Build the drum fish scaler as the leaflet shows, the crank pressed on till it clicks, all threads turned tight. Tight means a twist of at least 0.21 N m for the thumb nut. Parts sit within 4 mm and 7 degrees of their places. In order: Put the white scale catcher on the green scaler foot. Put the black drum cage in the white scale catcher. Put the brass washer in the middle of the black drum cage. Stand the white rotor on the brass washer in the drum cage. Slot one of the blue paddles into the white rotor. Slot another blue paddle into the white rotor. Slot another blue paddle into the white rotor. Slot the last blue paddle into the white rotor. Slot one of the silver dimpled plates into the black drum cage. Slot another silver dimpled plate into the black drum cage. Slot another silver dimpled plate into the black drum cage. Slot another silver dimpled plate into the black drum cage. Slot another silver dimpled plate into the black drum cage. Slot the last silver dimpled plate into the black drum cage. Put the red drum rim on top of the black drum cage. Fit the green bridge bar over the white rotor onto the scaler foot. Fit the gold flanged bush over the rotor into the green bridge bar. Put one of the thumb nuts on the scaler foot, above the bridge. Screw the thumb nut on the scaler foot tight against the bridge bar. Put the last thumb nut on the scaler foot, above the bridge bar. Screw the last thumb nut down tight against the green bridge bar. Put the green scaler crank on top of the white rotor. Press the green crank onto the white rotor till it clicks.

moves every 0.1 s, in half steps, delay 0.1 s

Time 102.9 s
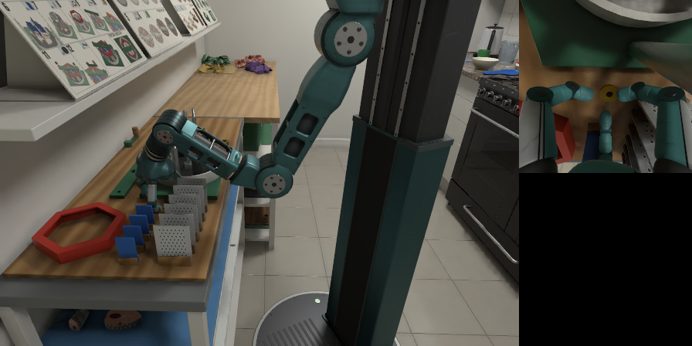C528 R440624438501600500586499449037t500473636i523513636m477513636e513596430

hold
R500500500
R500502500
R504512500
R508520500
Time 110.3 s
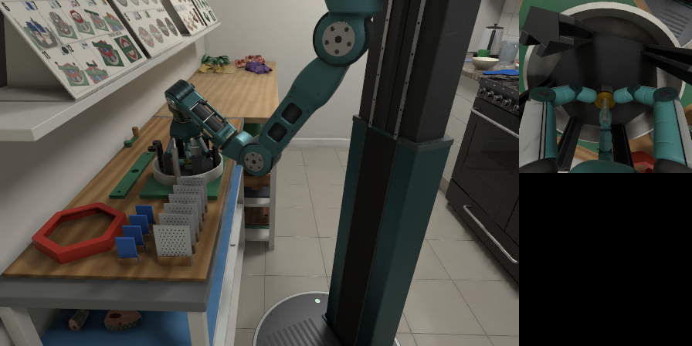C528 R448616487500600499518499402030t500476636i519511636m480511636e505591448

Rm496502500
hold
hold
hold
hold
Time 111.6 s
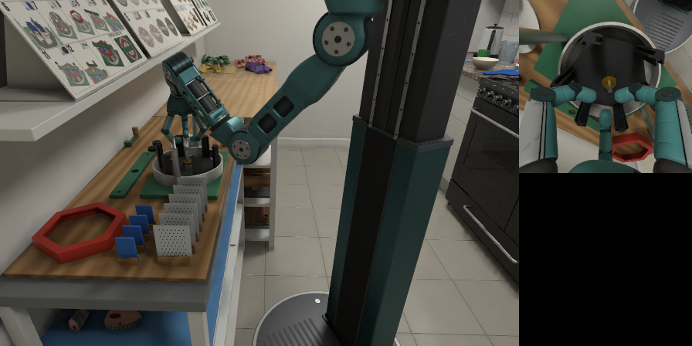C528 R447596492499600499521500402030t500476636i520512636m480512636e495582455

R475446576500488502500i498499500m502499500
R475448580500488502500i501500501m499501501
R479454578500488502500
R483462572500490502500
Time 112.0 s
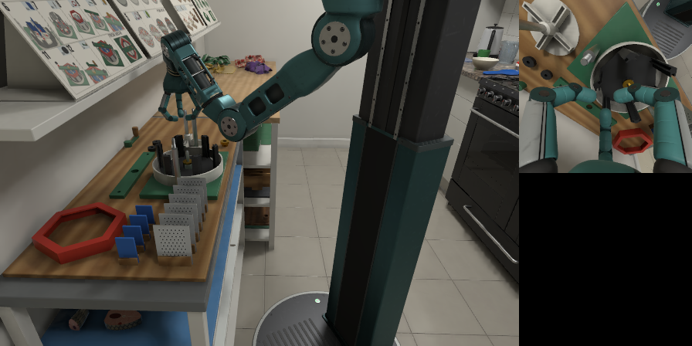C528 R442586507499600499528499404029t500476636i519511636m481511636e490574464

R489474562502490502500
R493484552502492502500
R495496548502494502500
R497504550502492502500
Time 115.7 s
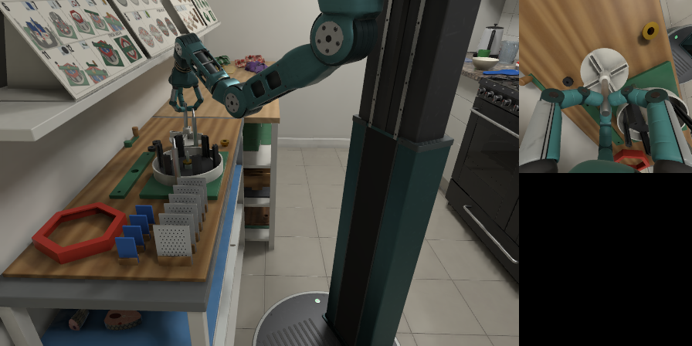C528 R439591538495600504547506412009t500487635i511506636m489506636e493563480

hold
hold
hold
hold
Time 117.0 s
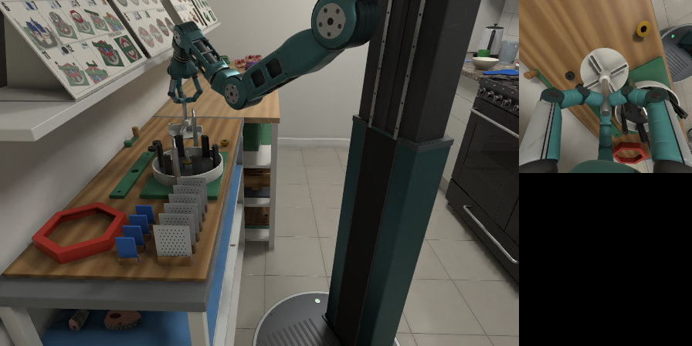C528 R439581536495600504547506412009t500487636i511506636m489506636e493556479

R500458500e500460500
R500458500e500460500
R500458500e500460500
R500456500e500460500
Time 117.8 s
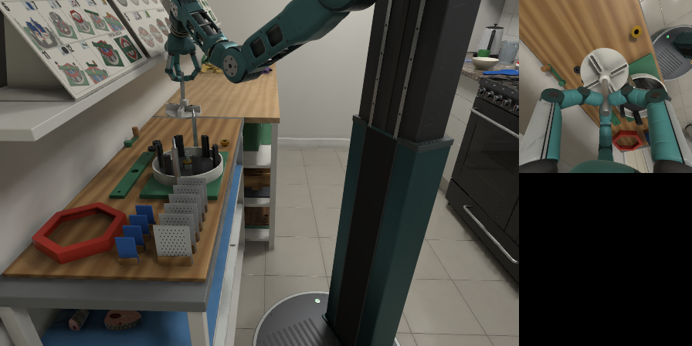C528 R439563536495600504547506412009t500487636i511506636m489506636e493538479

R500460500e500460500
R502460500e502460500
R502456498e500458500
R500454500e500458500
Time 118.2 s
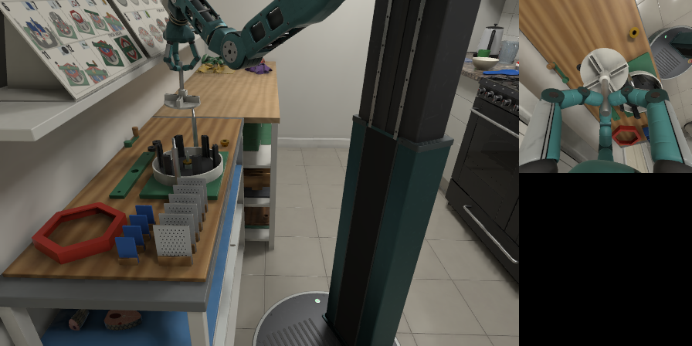C528 R439554536495600504547506412009t500487636i511506636m489506636e493530479

R500458500e500460500
R500460498e500460500
R500460498e502460500
R500466500e502462498
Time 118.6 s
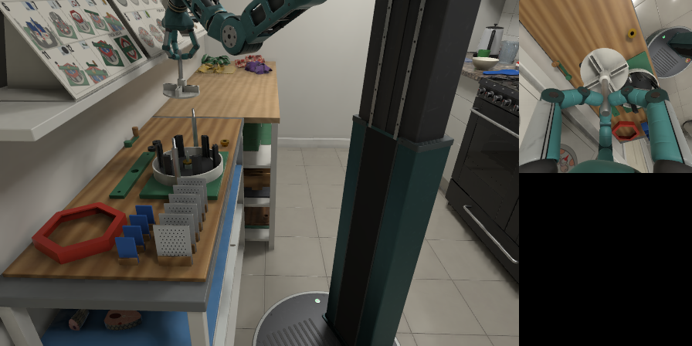C528 R439545536495600504547506412009t500487636i511506636m489506636e493521479

R502476500e504472498
hold
hold
hold
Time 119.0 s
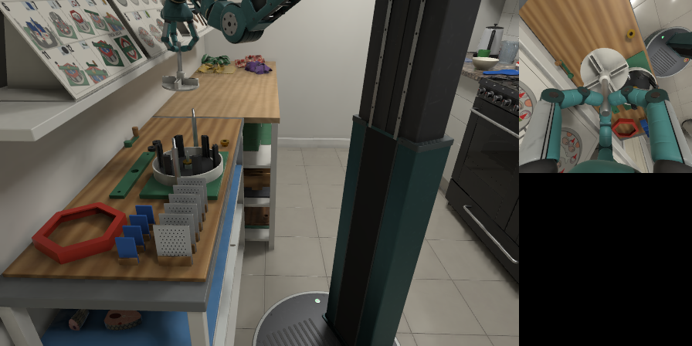C528 R439540536495600504547506412009t500487636i511506636m489506636e493515479

hold
Rt500510493i484492487m517491486
R500496498
R502498484
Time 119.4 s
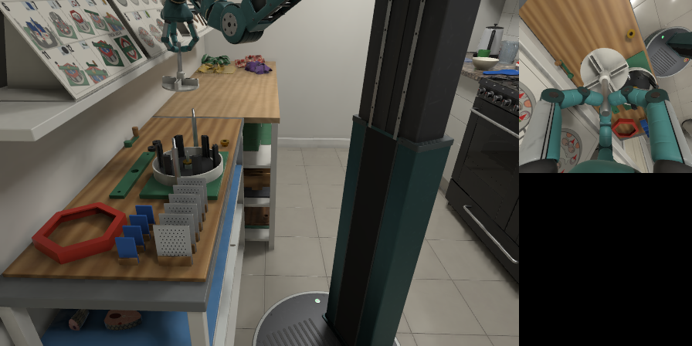C528 R439541536495600504547506412009t500487636i511506636m489506636e493515479

R506502464
R507510442498498498500
R507516424496498496500
R507524412496500496500
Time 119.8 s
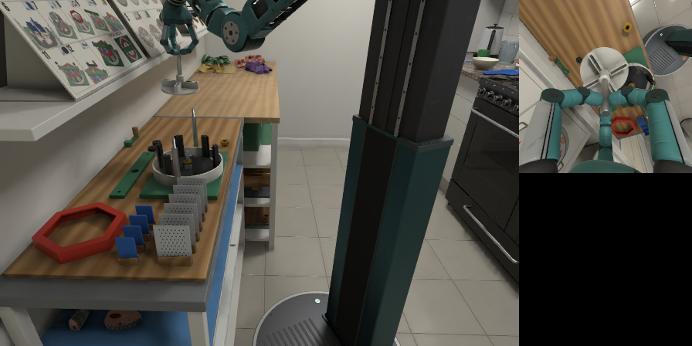C528 R440543525496600503548504412009t500487636i511506636m489506636e494521473

R509530408496500496500
R511534416496500496500
R511538424
R513540434498500498500
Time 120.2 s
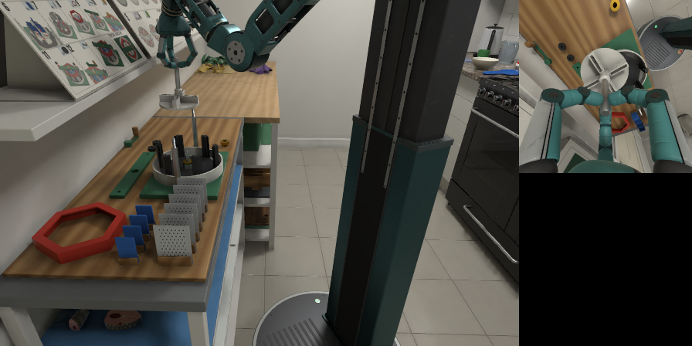C528 R442549509498600501548502412009t500487636i511506636m489506636e496529464

R513544442498500498500
R517554444498500498500i484492487m517492485
R521564440
R521566444500500498500
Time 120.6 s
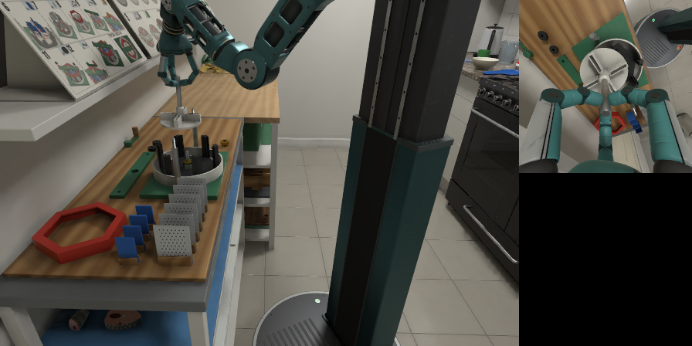C528 R445561496499600500548500412009t500487636i511506636m489506636e502537455

R519562454
R512554472
R506544490
R500526500
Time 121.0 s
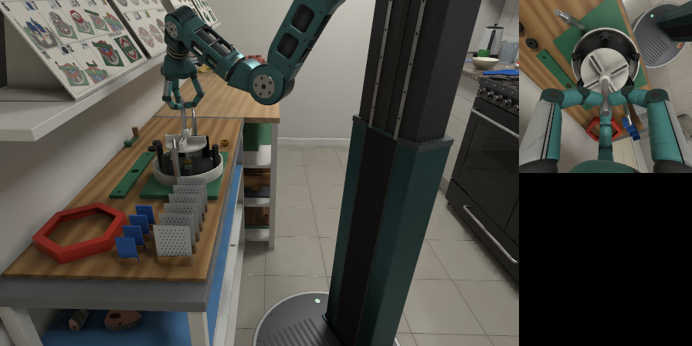C528 R449575487500600500548500412009t500487636i511506636m489506636e512544447

Ri484492486m517492485
Ri484492487m517492485
Ri484492486m517492485
Ri484492487m517492485
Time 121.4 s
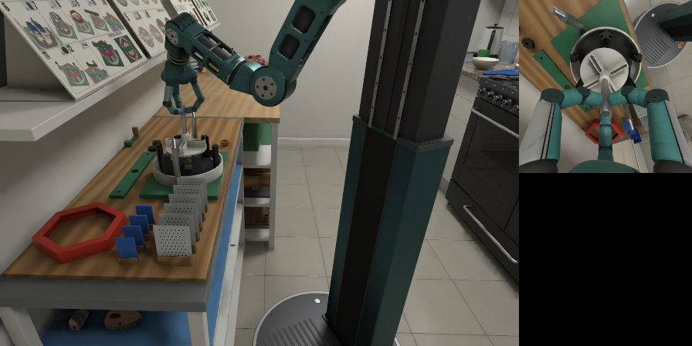C528 R448576487500600500548500412009t500487636i511506636m489506636e512545447

Ri484492487m517492485
R502498500i484492487m517492485
Ri484492486m517492485
R502498500i483492486m517492485
Ri483492487m517492485
Ri483492487m517492485
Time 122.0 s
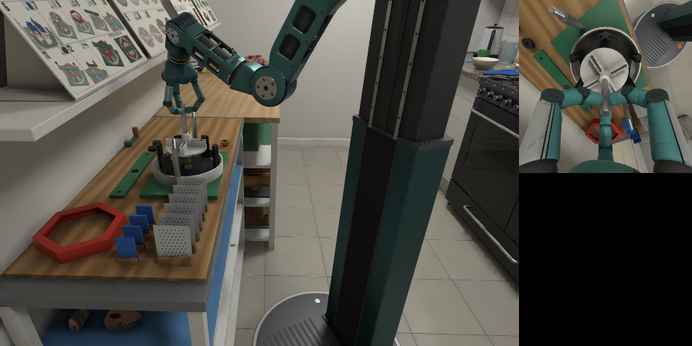C528 R449576487500600500548500412009t500487636i511506636m489506636e512545446

Ri483492486m517492485
R500498500i483492486m517492485
R500500500498500498500i483492486m517492485
R500502500496502496500i483492486m517492485
R500506500i483492486m517492485
R498506500i483492486m517492485
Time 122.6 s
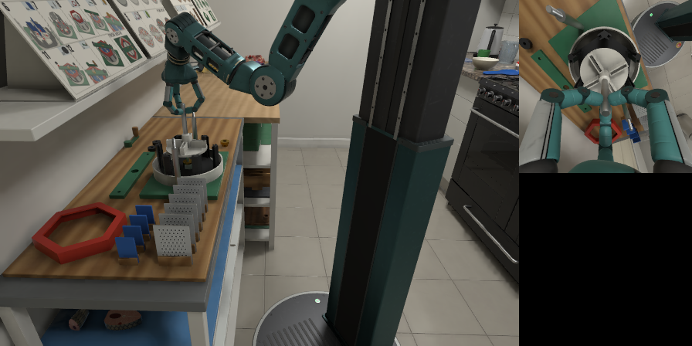C528 R449576487501600498547498412009t500487636i511506636m489506636e511544447

R500506500i483492486m517492485
R500506500i483492487m517492485
R500510500i483492487m517492485
R500514500i483492487m517492485
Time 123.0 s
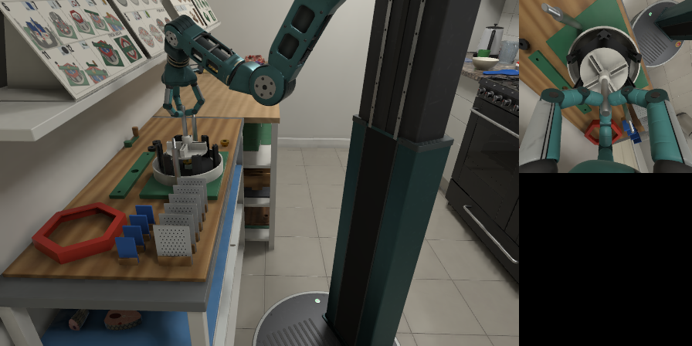C528 R449578487502600498547498412009t500487636i511506636m489506636e512544447

R502518498i483492487m517492485
R502522498i483492487m517492485
R500526500i483492487m517492485
R500526500i483492487m517492485
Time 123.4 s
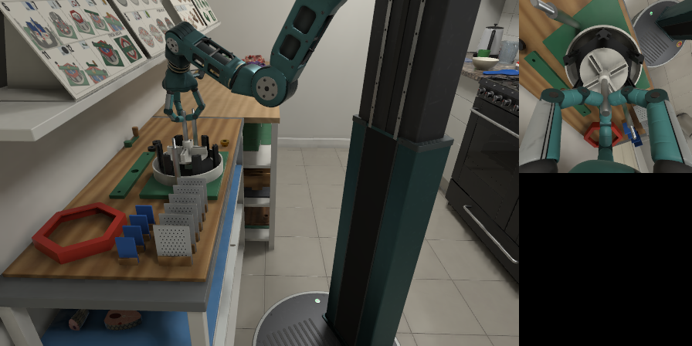C528 R449583487502600498547498412009t500487636i511506636m489506636e513545446

R500518500i483492487m517492485
R500510500i483492487m517492485
Ri483492487m517492485
Rt500510494i483492487m517492485
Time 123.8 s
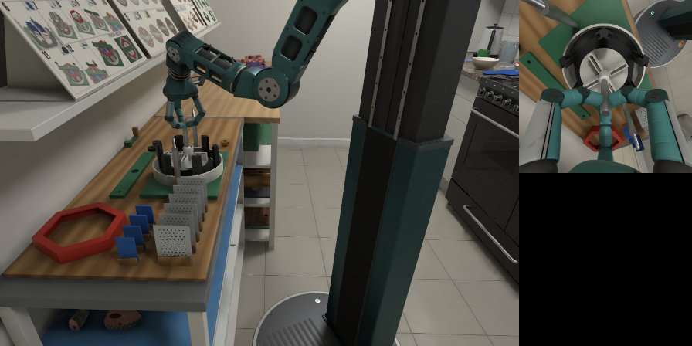C528 R448587487502600498547498412009t500487636i511506636m489506636e514545446

Ri483492487m517492485
Ri483492487m517492485
R500502500t500508495i485493488m516493488
Rt500498504i496499503m505499502
Rt500469519i523514519m478514519
Rt500444519i547527520m450529519
Rt500442512i557533511m443533511
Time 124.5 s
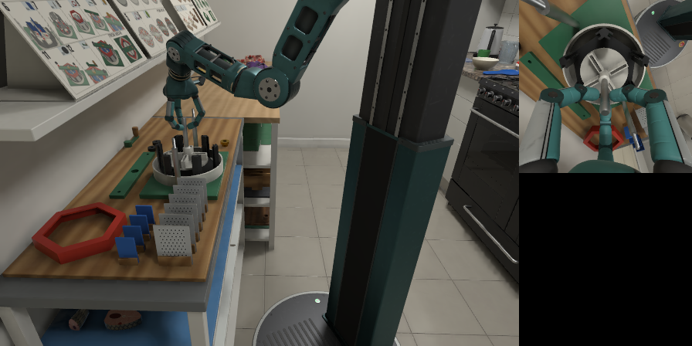C528 R449587487501600498547498412033t500471649i520512649m480511648e514545446

R500500500t500460499i541524499m459524499
Rt500479496i523513495m478513495
Rt500490497
hold
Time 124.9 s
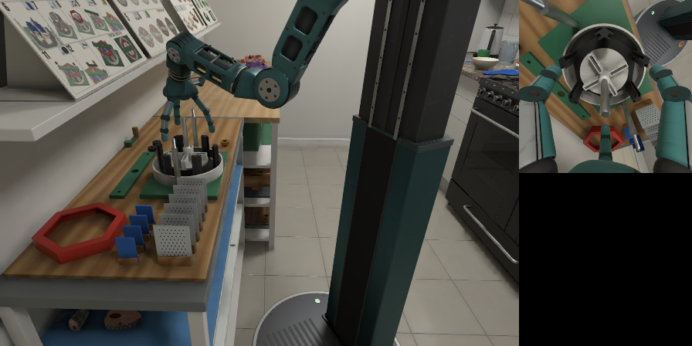C528 R449587487502600498547498412147t500419653i571541653m429541653e514545446

hold
hold
R500480500t500509500i496498500m504498500
R500458500t500513500i491495500m509495500
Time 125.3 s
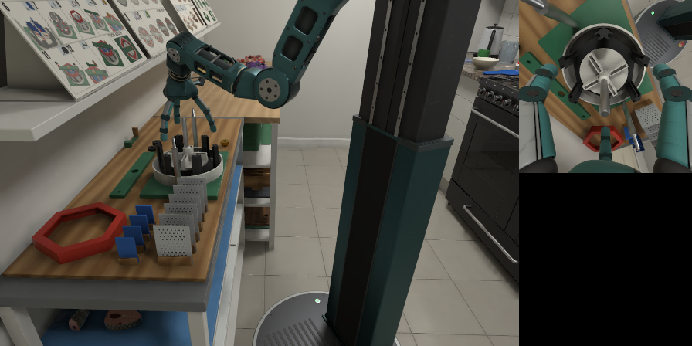C528 R449587487502600498547497412148t500416652i573542653m427542652e514545446

R496446494t500512500i490494500m511494500
R494448486500502500500t500508500i491495500m510494500
R488460478500506500500t500505500i491495500m510494500
R484474468500508502500t500504500i491495500m510494500
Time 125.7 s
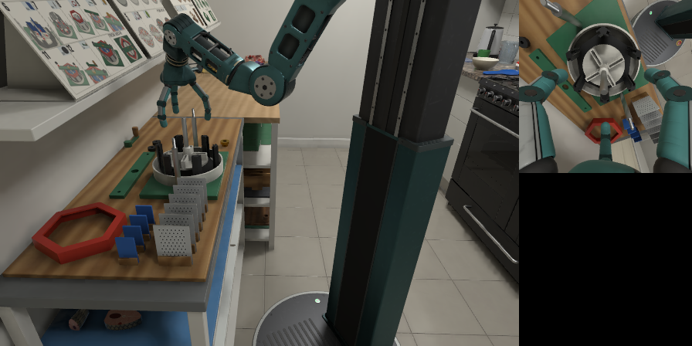C528 R448576485501600498546498411123t500431653i561535653m440535653e511544446

R479482454502510502500t500504500i491495500m510494500
R479488440502512500500t500506500i491495500m510494500
R477496422502516500500t500507500i490494500m510494500
R475508408500518502500t500508500i490494500m510494500
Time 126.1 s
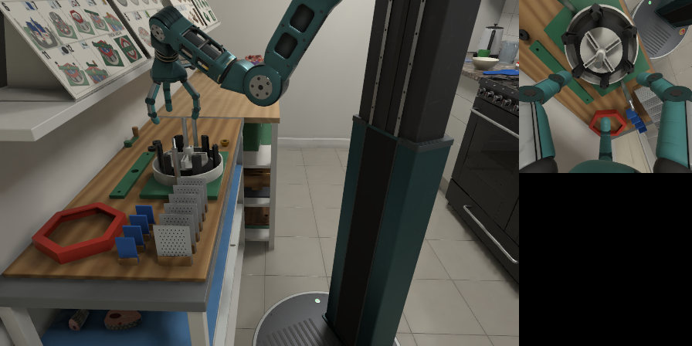C528 R443572475500600500538500408101t500437653i551529653m452528653e508543443

R477518408500518502500t500508500i490494500m510494500
R481526412500518502500t500508500i490494500m510494500
R485536414502518502500t500508500i490494500m510494500
R489544414502518502500t500509500i489494500m511494500
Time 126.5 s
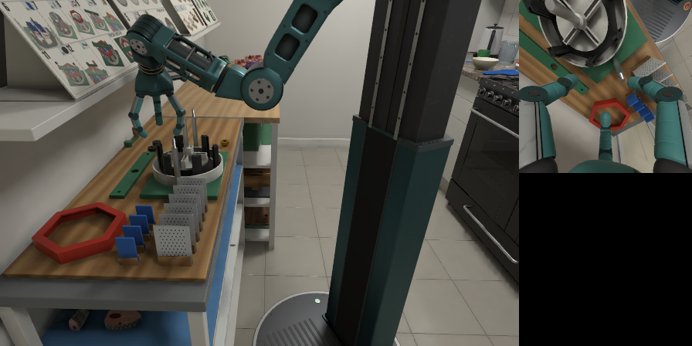C528 R439577455498600501525501403077t500447653i539522653m463521653e506543435

R491552414500518502500t500512500i489494500m511494500
R491558414500518504500t500512500i489494500m511494500
R493564414500518504500t500512500i489493500m509495500
R493564416500518502500t500513500i495497500m505497500
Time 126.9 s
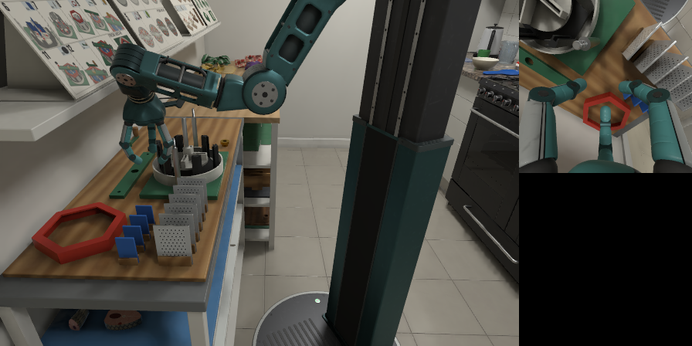C528 R437589436496600503512503401048t500461653i526515653m476514653e505543427

R495560422500516502500t500513500i495497500m504498500
R495556428500514502500t500507499i498499499m502499499
R497544444500512502500t500505498i490494496m509495496
R497530460500508502500t500503500i499499500m501500500
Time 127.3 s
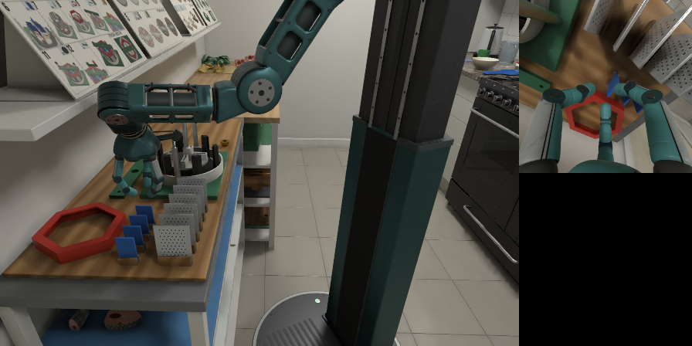C528 R436602420496600504500504400031t500474652i520512653m481511652e502540419

R500516480500504502500t500504499i496498498m504498498
R500504494t500510497i490494495m510494495
Rt500501501i502501501m497502501
Rt500501500i499499500m501500500
